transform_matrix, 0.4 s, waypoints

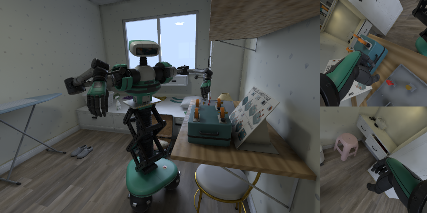R 423 -490 1116, 1 1 -100, 82 -57 0, 42, tips 15 18 125, 21 75 125, 4 76 125, -12 76 122, -28 78 109. L 383 334 1018, 20 -3 -98, -27 96 -8, 15, tips 15 -26 124, 16 -67 125, 7 -44 75, -10 -40 66, -22 -39 59. Base. Camera 1084 -709 1336, -74 60 -30, 64 77 -4
right matrix: 0.570 0.822 0.008 0.423 0.822 -0.570 0.008 -0.490 0.011 0.002 -1.000 1.116; gripper: 0.042; thumb: 0.015 0.018 0.125; index: 0.021 0.075 0.125; middle: 0.004 0.076 0.125; ring: -0.012 0.076 0.122; little: -0.028 0.078 0.109
left matrix: -0.941 -0.271 0.203 0.383 -0.282 0.959 -0.028 0.334 -0.187 -0.084 -0.979 1.018; gripper: 0.015; thumb: 0.015 -0.026 0.124; index: 0.016 -0.067 0.125; middle: 0.007 -0.044 0.075; ring: -0.010 -0.040 0.066; little: -0.022 -0.039 0.059
base: 0.000 0.000 0.000

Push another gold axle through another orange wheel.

right matrix: 0.570 0.822 0.008 0.423 0.821 -0.570 0.008 -0.490 0.011 0.002 -1.000 1.116; thumb: 0.015 0.019 0.124
left matrix: -0.967 0.000 0.256 0.317 0.001 1.000 0.003 0.389 -0.256 0.003 -0.967 0.970; thumb: 0.015 -0.025 0.124; index: 0.015 -0.067 0.125; ring: -0.010 -0.041 0.066; little: -0.021 -0.039 0.059
